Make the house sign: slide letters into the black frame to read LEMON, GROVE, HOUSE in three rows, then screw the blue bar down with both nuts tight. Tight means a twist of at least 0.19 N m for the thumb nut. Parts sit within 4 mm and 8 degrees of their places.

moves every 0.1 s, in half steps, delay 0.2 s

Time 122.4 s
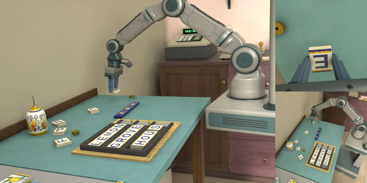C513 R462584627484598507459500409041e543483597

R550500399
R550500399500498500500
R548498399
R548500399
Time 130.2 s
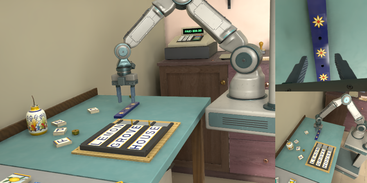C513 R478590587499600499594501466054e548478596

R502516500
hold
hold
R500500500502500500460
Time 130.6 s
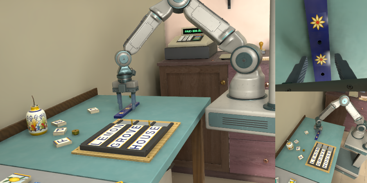C513 R478597587499600499594501466054e546480597

R500500500502500500460
R500500500500500500460
R500500500500502500490
R500500500500502500490
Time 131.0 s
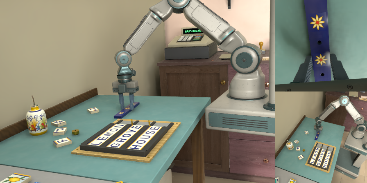C513 R478597587499600500594501466035e545480596

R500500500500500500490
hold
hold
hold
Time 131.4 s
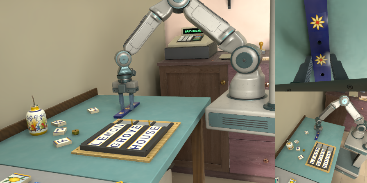C513 R478597587499600500594501465035e545480596

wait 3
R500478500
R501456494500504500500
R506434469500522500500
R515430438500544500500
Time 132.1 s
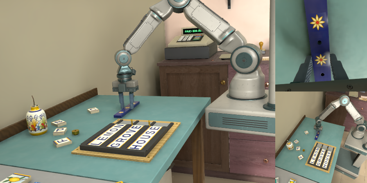C513 R478593587499600500594501465035e547478596

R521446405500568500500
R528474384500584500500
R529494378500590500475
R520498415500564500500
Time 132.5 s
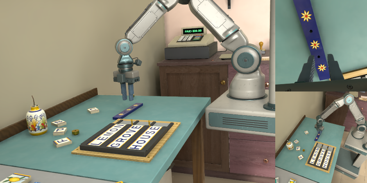C513 R482582571499600500571501430025e552470583

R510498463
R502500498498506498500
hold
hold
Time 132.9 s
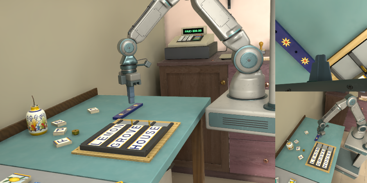C513 R485582559499600500548500413000e553468575

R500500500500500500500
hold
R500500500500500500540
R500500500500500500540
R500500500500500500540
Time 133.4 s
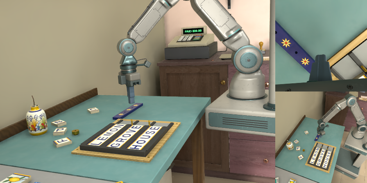C513 R485582559499600500548500412000e553468576

R500500500500500500523
hold
hold
hold
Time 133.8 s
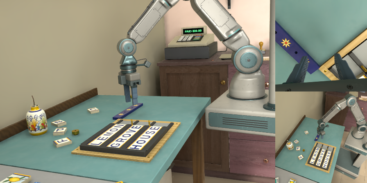C513 R485582559499600500548500412053e553469576

hold
R499500508500496500500
R498502514500488500500
R495506529500478500500
R492510537500472500500
R489512546500466500500
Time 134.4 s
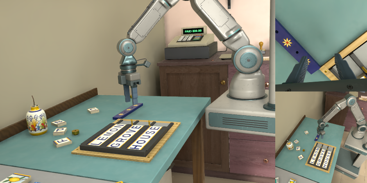C513 R485583561499600500553500415053e553469578

R490514548500464500500
R490512548500462500500
R492512547500464500500
R490512548500464500500
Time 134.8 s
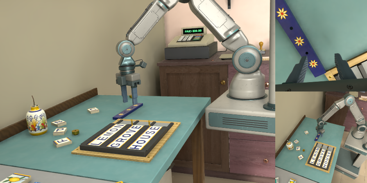C513 R483585569499600500569500428053e551471582

R491512545500464500500
R492510537500470500500
R495508529500478502500
R496504517500488502500
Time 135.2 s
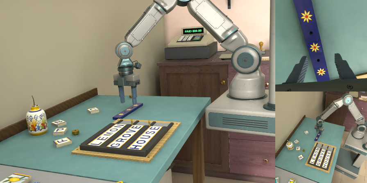C513 R481587578500600500585500447053e550474589

R499502506
hold
hold
hold
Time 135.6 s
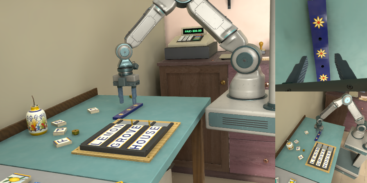C513 R480588582499600500590501456053e550475592

R500526500
R500550498
R500550498
R500526500
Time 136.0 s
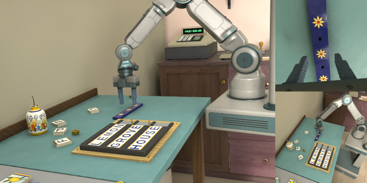C513 R480593582499600500590501456053e547477592

hold
hold
R500500500
R500500500500500500460
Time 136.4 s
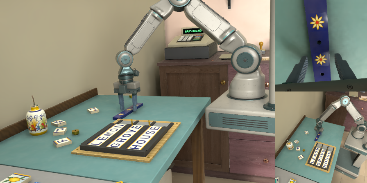C513 R480596582499600500590501456053e546478592

R500500500500500500460
R500500500500500498460
R500500500500500498490
R500500502500500500490
R500500500500500500490
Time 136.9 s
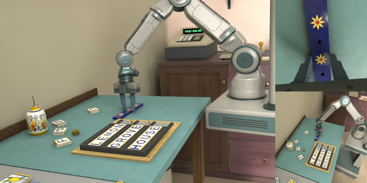C513 R480596582499600499590500456035e545479593

hold
R500500500
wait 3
R500480500
R502458496500504500500
R507436475500520500500
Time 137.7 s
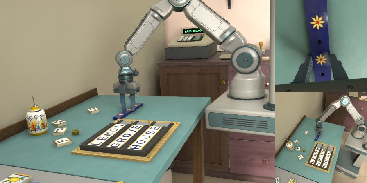C513 R480596582499600499590500456035e546479593

R514430446500542500500
R518446413500564500500
R523470392500578500500
R526490382500586500500
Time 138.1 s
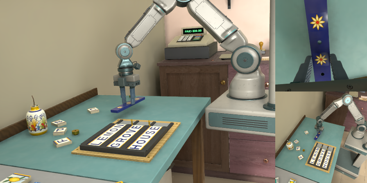C513 R482584575499600499580500440035e552471585

R526496382500588500500
R526498382500590500500
R528500382500590500500
R526502384500588500500
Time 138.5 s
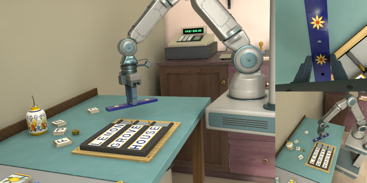C513 R487582552499600500533500406035e554467569

R525506390498582500500
R518514415498564500500
R513520444498544500500
R507514473500524500500
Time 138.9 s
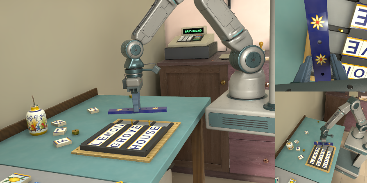C513 R493583529499600499475499403035e555468555

hold
R500498500
hold
hold
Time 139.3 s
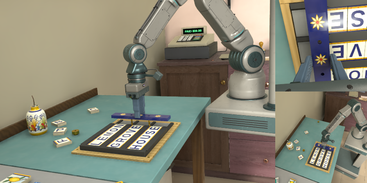C513 R494586524499600499461499408035e555468552

R500502502
R498506502
R498510502
R498512500
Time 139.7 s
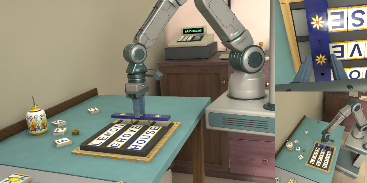C513 R494586524499600499461499408035e555469552

R502516500
R502520502
R500522502
R500520500
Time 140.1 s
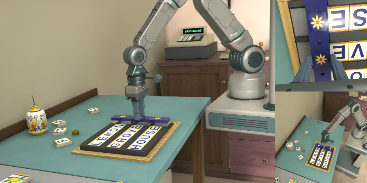C513 R494589524499600499461499408035e552470552

R500514500
R502508500
hold
hold
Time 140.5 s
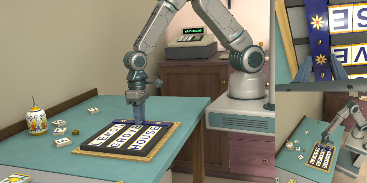C513 R494593524499600499461499408035e551472551

hold
R500500500500500500510
R500500500500500500508
hold
hold
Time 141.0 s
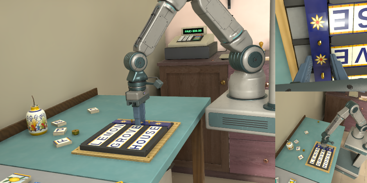C513 R494593524499600499461499408044e551472551

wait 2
R500478502
R494458501500496500500
R462452499500476502500
R425464497500452504500
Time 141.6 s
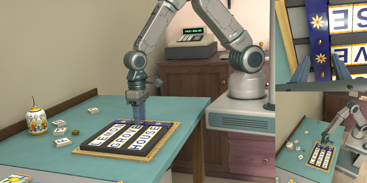C513 R493589524499600499462499408043e552470552

R393480497501432506500
R383492496501424506500
R379498497501422506500
R378500495499422508500
